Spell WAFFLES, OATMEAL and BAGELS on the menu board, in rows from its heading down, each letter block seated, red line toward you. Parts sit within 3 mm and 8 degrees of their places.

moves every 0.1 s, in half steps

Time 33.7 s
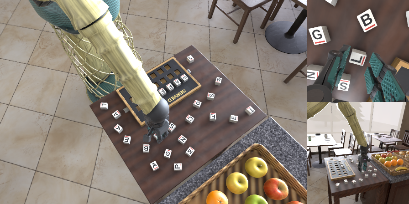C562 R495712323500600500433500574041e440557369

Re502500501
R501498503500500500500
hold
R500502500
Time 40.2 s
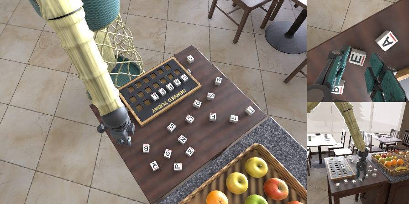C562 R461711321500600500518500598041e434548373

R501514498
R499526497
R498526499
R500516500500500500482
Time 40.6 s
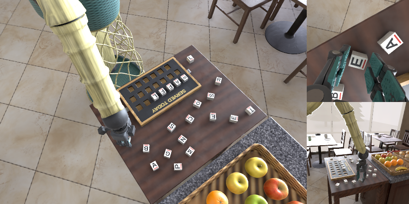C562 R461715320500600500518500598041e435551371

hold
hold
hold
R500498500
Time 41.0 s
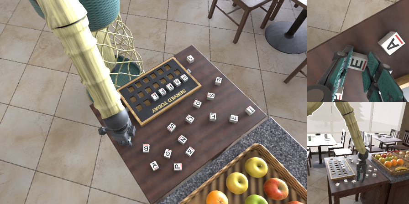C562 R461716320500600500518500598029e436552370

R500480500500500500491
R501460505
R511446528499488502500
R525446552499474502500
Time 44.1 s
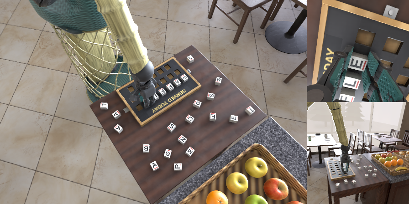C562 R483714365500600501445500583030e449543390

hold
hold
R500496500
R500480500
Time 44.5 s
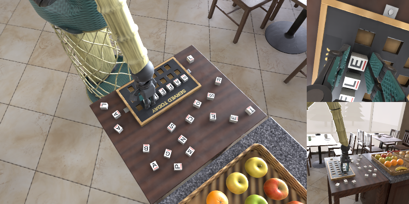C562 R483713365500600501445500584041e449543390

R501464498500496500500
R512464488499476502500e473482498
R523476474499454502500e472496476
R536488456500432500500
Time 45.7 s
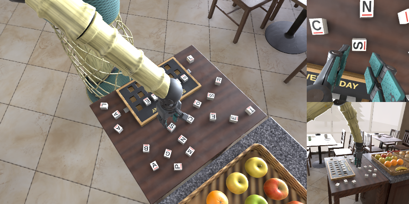C562 R507707337500600500419500441041e427562358

R522526476498458499500e500544472
R511518490500480500500e504524486
R504506500500494500500e502506497
hold
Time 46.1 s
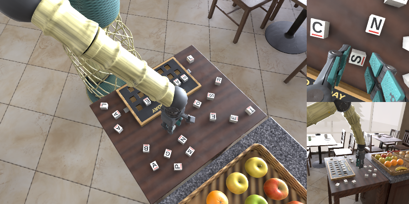C562 R510711333499600500432500426041e428568354

hold
hold
R500500500
R500506500
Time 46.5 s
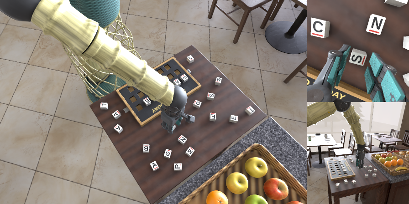C562 R510711333500600500432500426041e428568354

R502520501
R502528501
R500524500
R500512500498500499482
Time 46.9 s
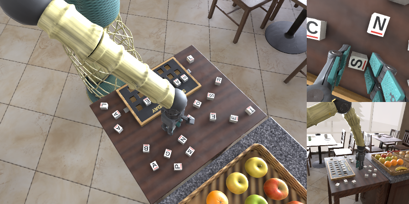C562 R510716333499600500432500427041e430571353

hold
hold
hold
hold
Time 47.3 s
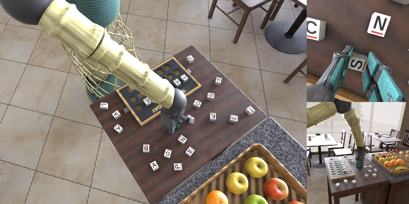C562 R510717333500600499432500427029e430571354

R500498500500500500491
R500488500
R502468501
R493452508500512500500
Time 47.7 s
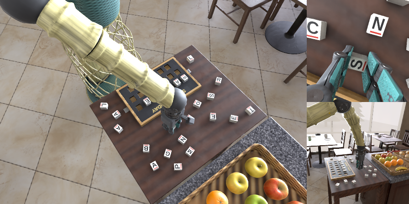C562 R510714333500600499432500427029e429569354

R477446519500532500500e476450520
R458452531500556500500
R443466540502580501500
R434480547502594501500
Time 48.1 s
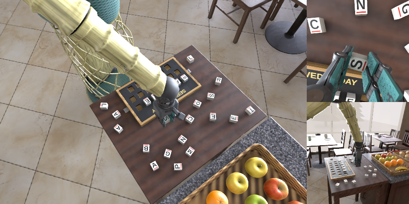C562 R502704339500600500409500459029e426555362

R431490552502602501500
R428496553502604501500e525438574
R427500552500604500500e528448570
R429506548500600500500e530460567
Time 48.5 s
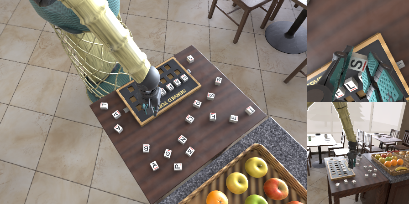C562 R486703350501600500406501534029e431542378

R435510545502592501500e530472558
R449514537502574501500e529484541
R466518526500552500500e526496523
R480524514500530500500e522508506
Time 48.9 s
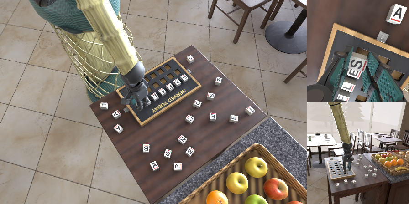C562 R476705357501600500437501577029e437538387

R491528506502512501500e520518494
R499524502e515516490
Re506508494
hold
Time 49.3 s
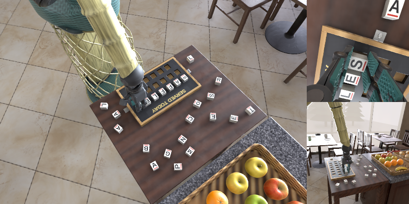C562 R474711358500600500444500583029e440540386

hold
hold
R500512500
R497520501
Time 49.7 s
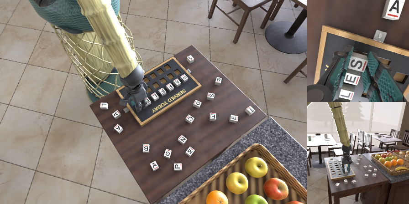C562 R474711359500600500444500583029e441541385

R497518501
R500510500498500499511
hold
hold
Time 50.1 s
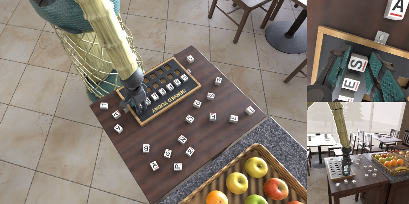C562 R474714359500600500444500583040e442543385

hold
R500498500
R499480502
R503462502
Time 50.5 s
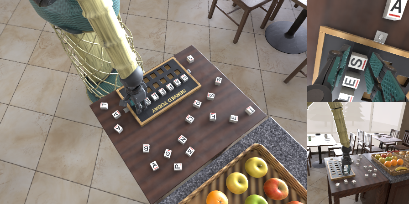C562 R474711358501600500444501583041e441542385

R524462503500496500500e488480516
R547474503502492501500e504494512
R576484502501488503500e522506513
R596488504499484502500e534514514
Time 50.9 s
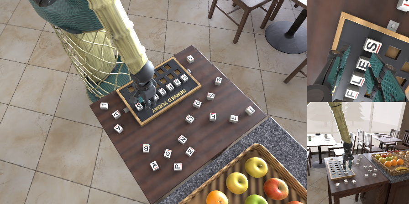C562 R486706359500600500438500578041e442540389

R606488506500480500500e539520512
R608492507501480498500e543524507
R612498505501480498500e545530504
R612502505500480500500e546536502
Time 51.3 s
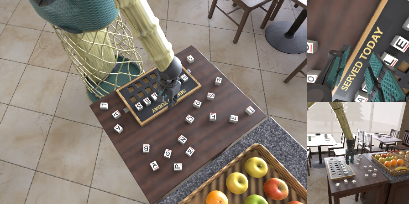C562 R510705360499600500427499568041e452545391

R612504505498480499500
R609506505499480497500
R602510506499482497500
R590518503501484498500
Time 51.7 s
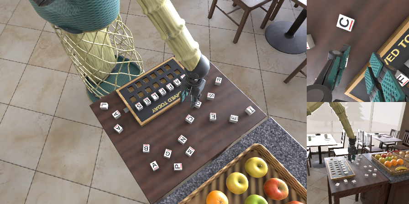C562 R533707361500600500418500557041e462554392

R566526503500488500500
R542528500498492499500
R521518501
hold
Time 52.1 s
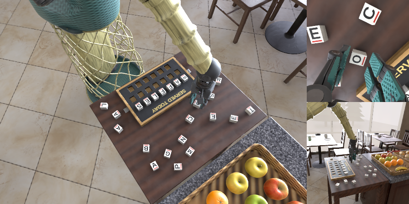C562 R541711361499600500415500553041e469562392

R499500502
hold
R500502500
R500514500e500510488
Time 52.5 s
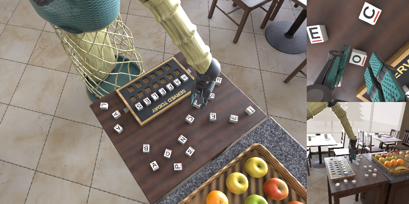C562 R541712361500600499415500553041e469562392

R499524502e504518486
R499524502e507516492
R500516500500500500482e505510499
Re503506499
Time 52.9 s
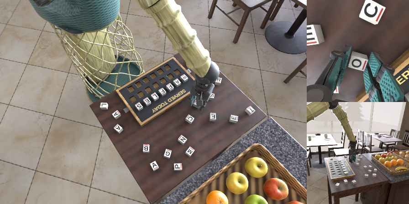C562 R541716361500600500415500553036e470565390

R499502502
hold
R500498500
R500480500500500500491
R497460505
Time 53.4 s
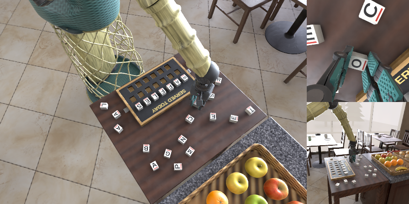C562 R541715361500600500415500553029e470565390

R489446526500506500500
R478446552500514500500
R466456580500520500500
R457470602502526501500
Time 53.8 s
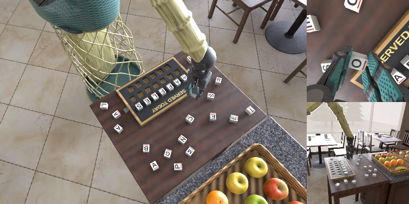C562 R536704372501600499420501560029e466553400

R451486613502530501500e499446579
R448498616502530501500e502456581
R452508606502528501500e507468577
R459514595502526501500e511480567
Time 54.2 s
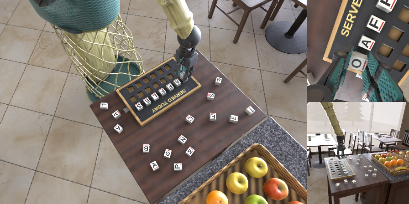C562 R527703393501600500433501575029e467543418

R470520573502520501500e513492548
R479524546500512500500e513502529
R489528522500506500500
R496528507
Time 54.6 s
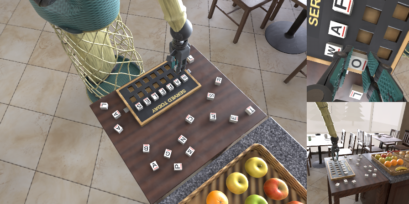C562 R520708407500600499444501583029e470543426

R502516501
R502504501
hold
hold
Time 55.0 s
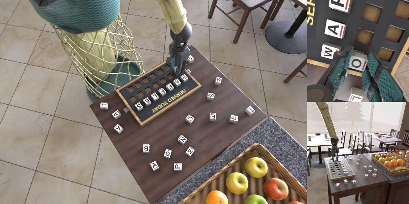C562 R520710407500600500444500583029e471544425

R500510500
R500518500
R500518500
R500512500500500500511
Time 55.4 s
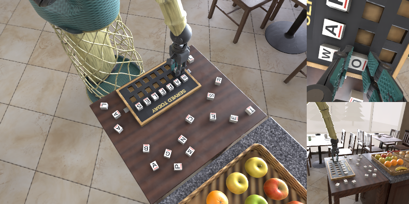C562 R521713407500600500444500583029e473546425

hold
hold
hold
R500496500
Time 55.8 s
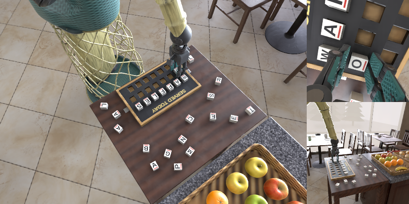C562 R521714407500600500444500583041e473547425

R500478500
R498462496
R492464474
R485478447
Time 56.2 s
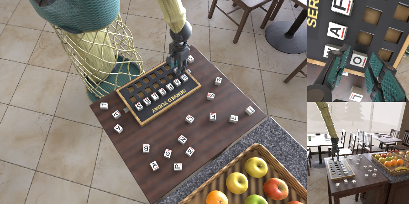C562 R520708405500600499444501583041e470543425

R479486415502502501500e467494438
R473488395502504501500e462498423
R468486383e460500422
R468486380498502499500e459504424
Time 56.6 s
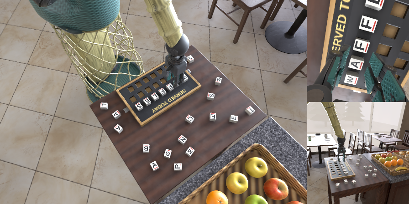C562 R515705387500600501445500584041e462542409

R469490378498504499500e460508427
R467494377e461512430
R467496377499504502500e461516430
R467496377
